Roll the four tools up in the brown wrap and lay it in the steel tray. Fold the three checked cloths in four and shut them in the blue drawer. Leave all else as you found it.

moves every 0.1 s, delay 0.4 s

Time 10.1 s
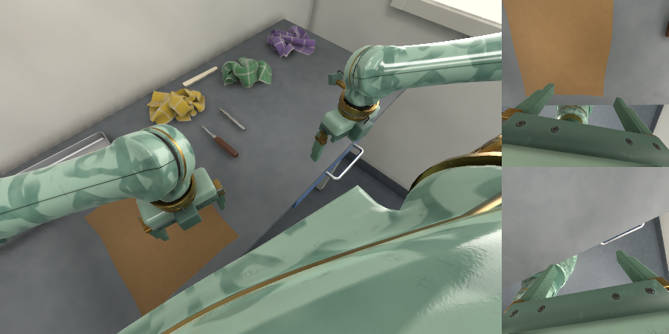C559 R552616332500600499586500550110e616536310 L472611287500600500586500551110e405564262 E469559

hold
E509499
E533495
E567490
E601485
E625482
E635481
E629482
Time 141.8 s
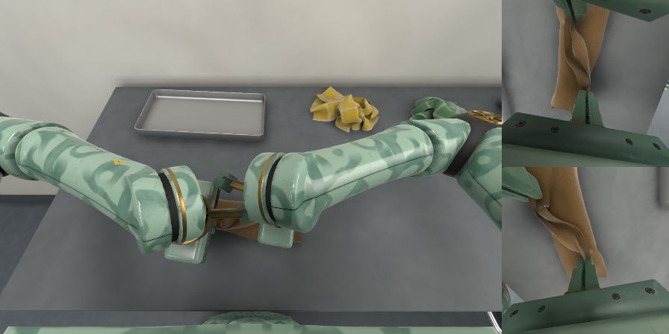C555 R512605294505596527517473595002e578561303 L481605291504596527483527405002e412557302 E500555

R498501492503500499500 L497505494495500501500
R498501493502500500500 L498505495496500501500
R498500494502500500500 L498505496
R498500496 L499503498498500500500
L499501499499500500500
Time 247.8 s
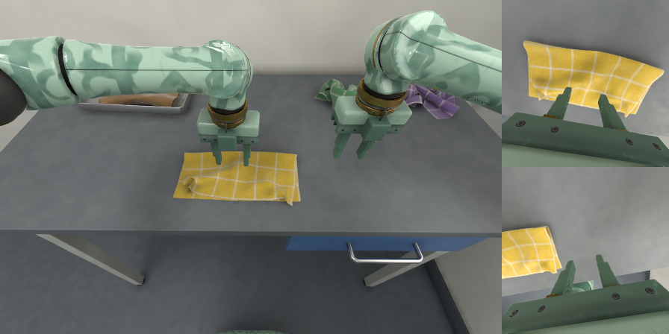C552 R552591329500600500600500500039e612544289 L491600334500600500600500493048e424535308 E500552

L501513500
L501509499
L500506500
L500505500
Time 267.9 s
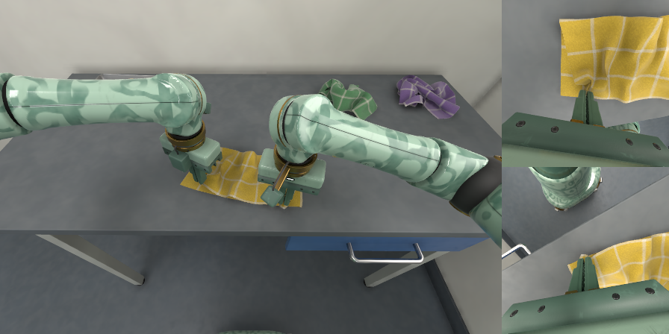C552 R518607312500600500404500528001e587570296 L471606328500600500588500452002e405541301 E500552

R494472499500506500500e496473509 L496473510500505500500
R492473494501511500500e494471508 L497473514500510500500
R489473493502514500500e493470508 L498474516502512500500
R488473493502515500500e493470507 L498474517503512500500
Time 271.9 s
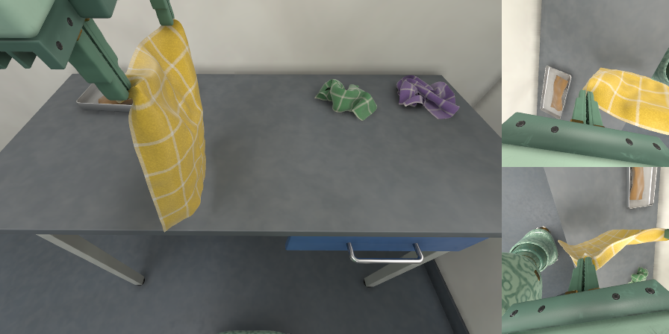C552 R466536304500596527500473596001e539491290 L467536356500596527500527404002e415512301 E500552

hold
hold
hold
hold
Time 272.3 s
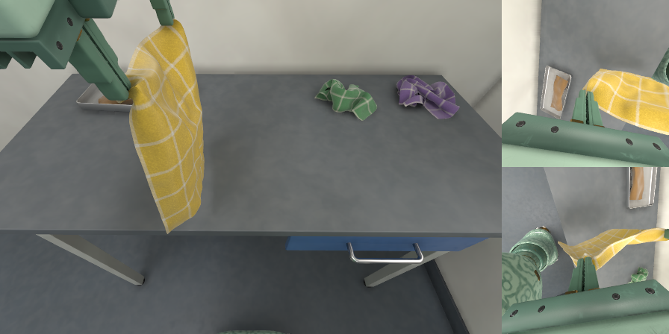C552 R466536304500596527500473596001e539491290 L467536356500596527500527404002e415512301 E500552

hold
hold
hold
hold
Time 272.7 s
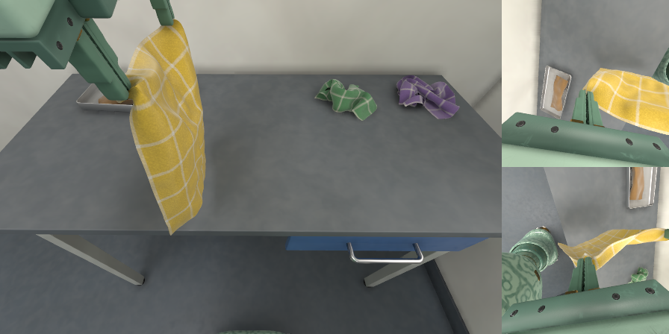C552 R466536304500596527500473596001e539491290 L467536356500596527500527404002e415512301 E500552

hold
R495511498499500500500 L495511498499501500500
R491523497497500500500 L490522496497501500500
R492531497496500500500 L492531497496500500500
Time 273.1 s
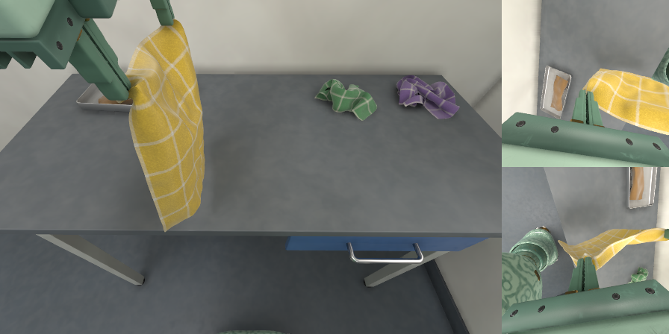C552 R466536304500596527500473596001e539491290 L467536356500596527500527404002e415512301 E500552

R499532497496500500500 L499532498495500500500e498521505
R511531498496500500500 L511531498495500500500
R519529499496500501500 L519529498496500500500
R523527499495500501500 L524527499496500500500
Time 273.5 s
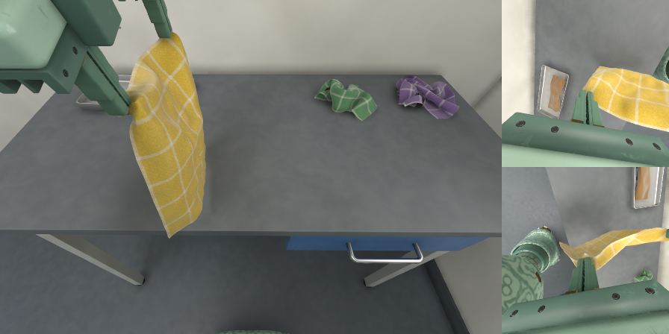C552 R464542303500597525500475597001e537494291 L464542355500597525500525403002e412515301 E500552

R525526499495501500500e523518515 L525525500496501500500
R525525499495501499500e522520514 L525525499496500500500
R525525499496500499500e524518512 L525525499496500500500
R526524499496500499500 L526524499496500500500
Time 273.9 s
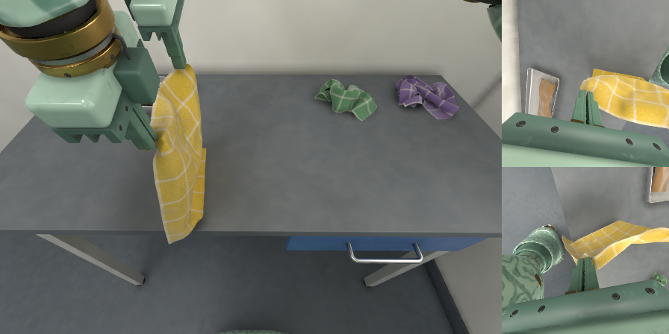C552 R469555302499598519500481598001e540501297 L469555355500598519500519402002e413523303 E500552

R526524499496500500500 L526523499496500500500
R526524499495500500500 L526523499497500500500
R526524499495500500500 L526524499497500499500
R526523499496500499500 L526523499496500499500
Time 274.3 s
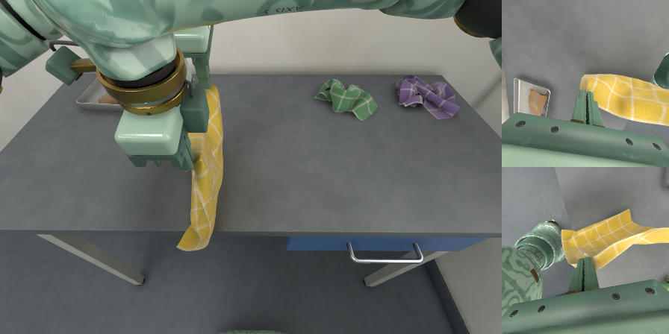C552 R479566302500599513500487599001e550509302 L479566355500599512500512401002e422528307 E500552

R527523499496500499500 L526523498496500500500
R527523499496500500500 L527522498496501500500
R527523499496500500500 L527523499497501500500
R527523499497500500500 L527522500498500500500
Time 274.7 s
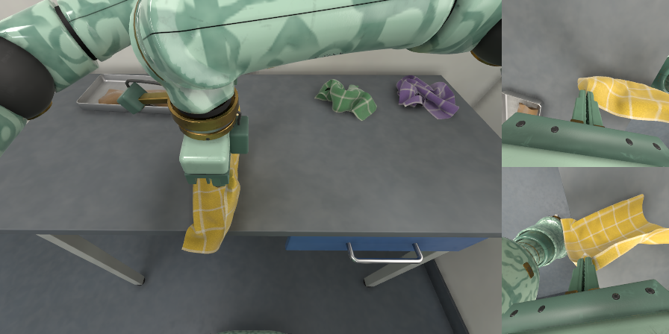C552 R490576302500600506500494600001e561516306 L490576355500600506500506400002e432533309 E500552

R527522499e527521498 L527521499
R528521499e527520496 L528520499
R528520500e526518494 L528520500
R526519500 L526517500
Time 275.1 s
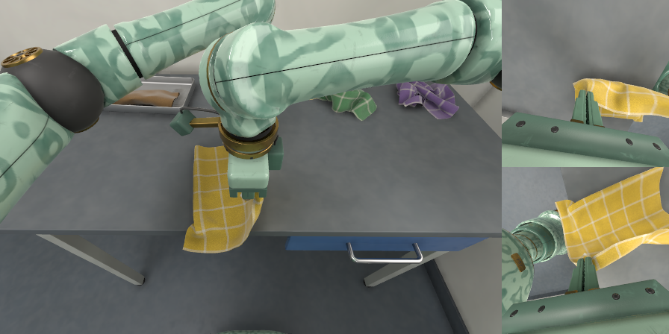C552 R501586302500600501500499600001e572524307 L501586355500600500499500400002e444538309 E500552

R524517499 L523516499
R520514499 L520513500
R517511500 L517511500
R510506500 L510506500
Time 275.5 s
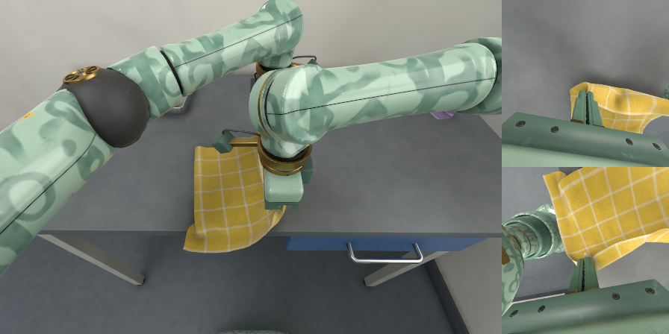C552 R513595302499600500500500600001e584532305 L513595355499600499500499400002e458543307 E500552

R504502499
R500500499500501499500 L500499500
hold
hold
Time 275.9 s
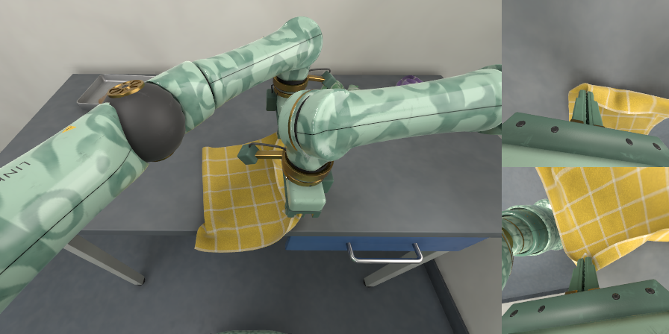C552 R521600302499600500500500600001e593537302 L521600354500600500500500400002e469545303 E500552

L500499499
hold
hold
hold
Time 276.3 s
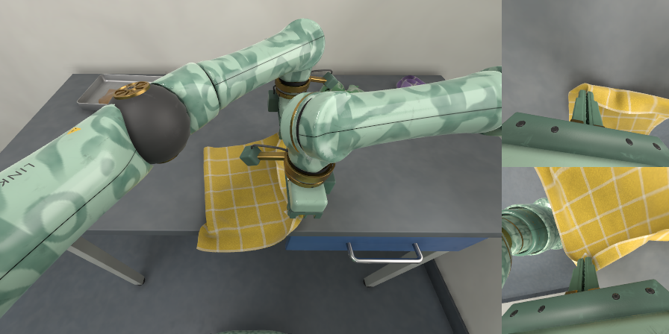C552 R521601301500600500501500600001e593537302 L521601355500600500500500400002e471545302 E500552

hold
B501496500
B503484500
B506469501
B508458501
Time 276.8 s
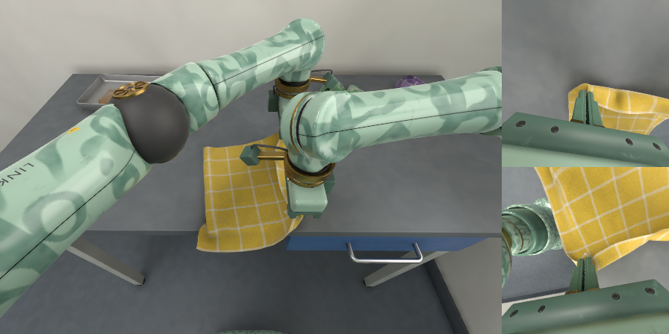C552 R521600301500600500501500600001e593537302 L521600354500600500500500400002e471545302 E500552

B509454501
B508457502
B506467502
B503482500
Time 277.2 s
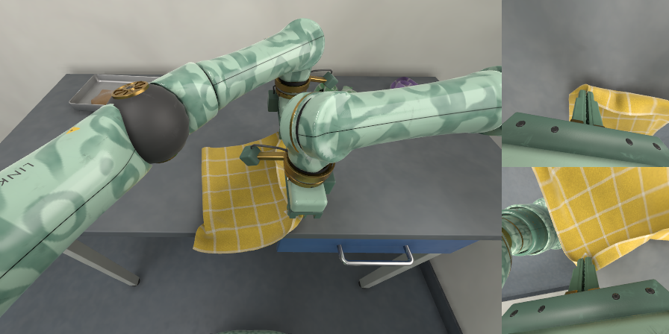C552 R521600302501600500501500600001e591537301 L521600355500600500500500400002e469545302 E500552

hold
hold
hold
hold
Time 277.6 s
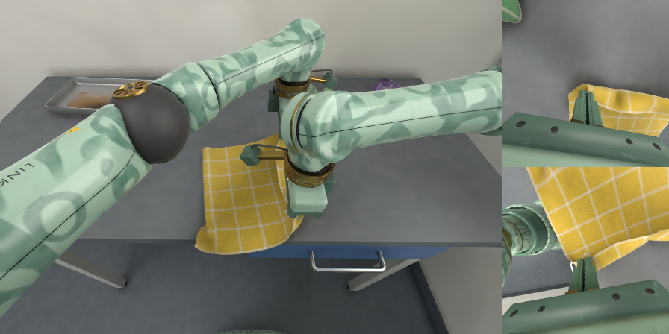C552 R521601301500600500501500600001e592537301 L521601354499600500500500400002e469545302 E500552

hold
hold
hold
hold
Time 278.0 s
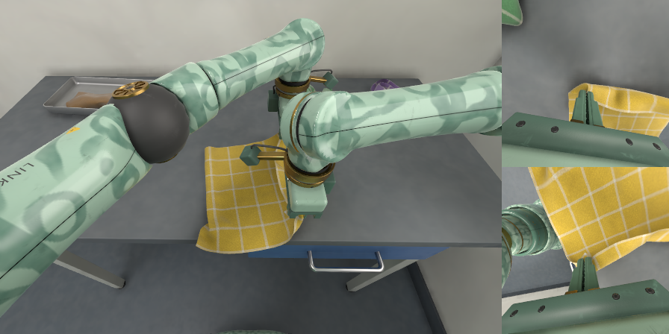C552 R521600301500600500501500600001e593537302 L521600354500600500500500400002e471545302 E500552

hold
R490488499 L490488499
R480476499 L480476499
R472468499 L472469499
R472468498 L471468498
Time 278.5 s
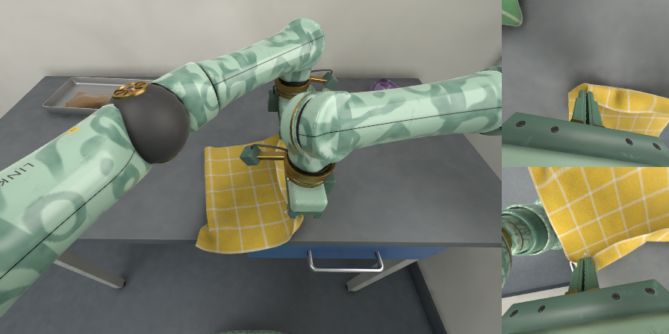C552 R521600301500600500501500600001e593537302 L521600354500600500500500400002e471545302 E500552

R473467498 L472467498499500500500
R472467498 L472467499
R471467499501500501500 L472468499501500500500
R471468500503500501500 L471468499503500500500
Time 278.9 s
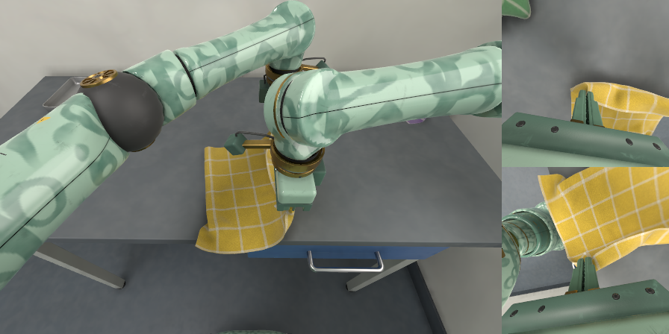C552 R514593301500600500501500600001e587531304 L515593354500600501500501400002e461543306 E500552

R472468499505500500500 L471468499504500500500
R472468499505500500500 L471467499504500500500
R471468499505500500500e473478494 L470468499504500501500
R471469499505500501500 L470468499504500501500
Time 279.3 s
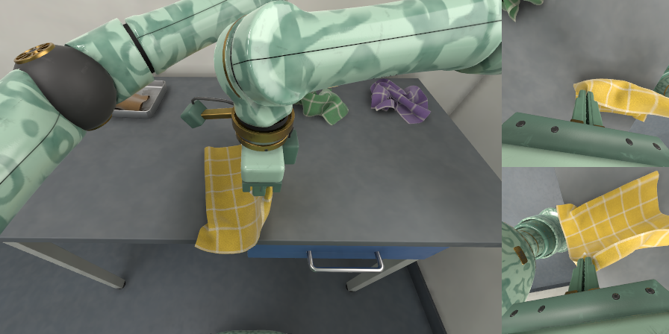C552 R503579301500600501501499600001e575519305 L503579354500600502500502400002e447536309 E500552

R471469499505500500500 L471469499504500500500
R470468499505500500500 L471468499504500500500
R470468498505499500500 L470468500504500500500
R471469498505499501500 L471469500505500500500
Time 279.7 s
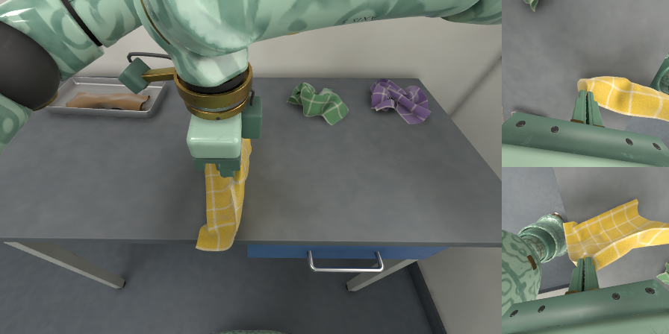C552 R491566301501600508501492600001e563509303 L491566354500600508500508400002e434529309 E500552

R474470499505500501500 L473470499505500500500
R476472500505500501500 L476472500505500501500
R479475500505500500500 L479475500504500501500
R483480500505500500500 L483480500504500500500
